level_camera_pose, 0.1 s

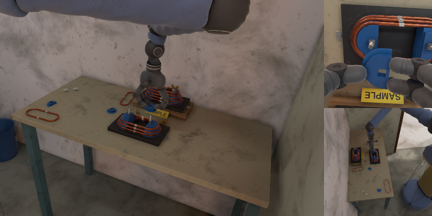R 3 581 982, 1 100 1, -93 1 37, 28, tips 0 -27 159, 15 24 159, -15 23 160. Base. Camera 702, 4 51 86, 100 -9 0
R501645496501600501407501537028t500500500i500500500m500500500 B500500500

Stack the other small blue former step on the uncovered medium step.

R502646491511599499407510536013t500509495i500494498m500495498
